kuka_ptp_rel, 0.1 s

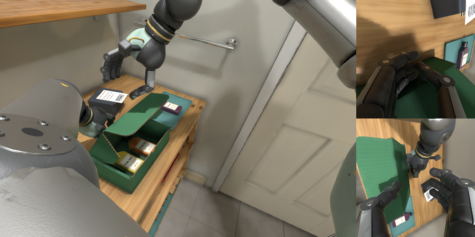R joints 119 42 -101 112 -67 0 157, 605 -126 296, 47 23 -85, 87 3 49, 52, tips 0 -35 145, 23 34 147, 0 34 146, -23 34 147. L joints 93 -6 -129 44 -22 37 -107, 706 -137 71, 10 -55 -83, -14 -83 54, 0, tips 0 8 145, 23 -4 146, 0 -7 147, -23 -2 146. Torso joints 706. Base. Camera 327 171 522, 28 -72 -63, -88 -45 13

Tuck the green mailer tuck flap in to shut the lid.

R: PTP_REL {A1 -0.03, A2 -0.15, A3 -0.02, A4 -0.13, A5 0.00, A6 0.00, A7 0.01}
R: GRIP(51.5)
L: PTP_REL {A1 -0.06, A2 0.02, A3 -0.02, A4 -0.11, A5 0.04, A6 0.09, A7 -0.04}
